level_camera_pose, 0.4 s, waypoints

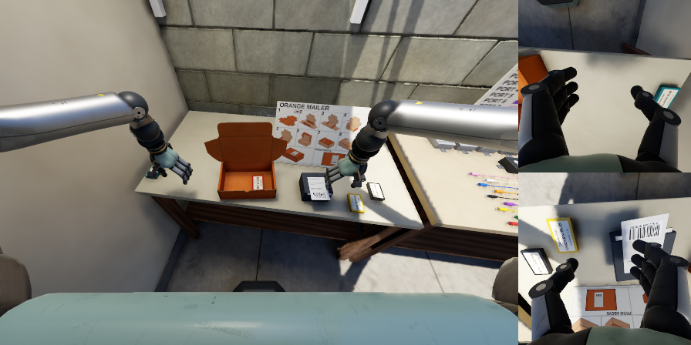R 325 567 388, 0 100 0, -99 0 11, 81, tips 0 -51 145, 23 49 147, 0 48 147, -23 48 147. L -342 564 426, 1 100 0, -99 1 15, 81, tips 0 50 145, 23 -48 147, 0 -49 147, -23 -49 147. Base. Head 0 52. Camera 1494, 0 79 62, 100 0 0
R581642347500600500401500511081t500500500i500500500m500500500r500500500 L415641357501600500401501515081t500500500i500500500m500500500r500500500 B500500500 E500500

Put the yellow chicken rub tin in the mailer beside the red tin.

R603648342501600499401501513082t500499500 L415641357501600500401501515082
